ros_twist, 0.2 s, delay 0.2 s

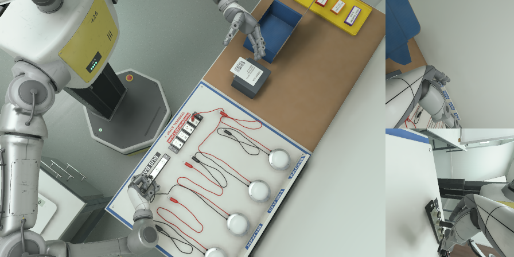R 432 -304 50, 13 78 -62, -99 17 1, 12, tips 16 31 122, 18 71 124, 7 47 80, -11 44 71. L 546 187 329, 30 -95 9, -90 -25 35, 104, tips 9 10 133, 25 -112 135, 6 -113 135, -11 -113 131. Base. Camera 568 -260 1093, -7 19 -98, 90 43 2

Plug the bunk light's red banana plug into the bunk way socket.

right_twist: {linear: {x: 0.002, y: -0.044, z: 0.077}, angular: {x: -0.35, y: 0.44, z: -0.38}}
right_gripper: {position: 0.011}
right_thumb: {thumb_x: 0.000, thumb_y: 0.000, thumb_z: 0.000}
right_index: {index_x: 0.000, index_y: 0.000, index_z: 0.000}
right_middle: {middle_x: 0.000, middle_y: 0.000, middle_z: 0.000}
right_ring: {ring_x: 0.000, ring_y: 0.000, ring_z: 0.000}
left_twist: {linear: {x: 0.000, y: 0.000, z: 0.000}, angular: {x: 0.00, y: 0.00, z: 0.00}}
left_gripper: {position: 0.104}
left_thumb: {thumb_x: 0.000, thumb_y: 0.000, thumb_z: 0.000}
left_index: {index_x: 0.000, index_y: 0.000, index_z: 0.000}
left_middle: {middle_x: 0.000, middle_y: 0.000, middle_z: 0.000}
left_ring: {ring_x: 0.000, ring_y: 0.000, ring_z: 0.000}
cmd_vel: {linear: {x: 0.000, y: 0.000}, angular: {z: 0.00}}
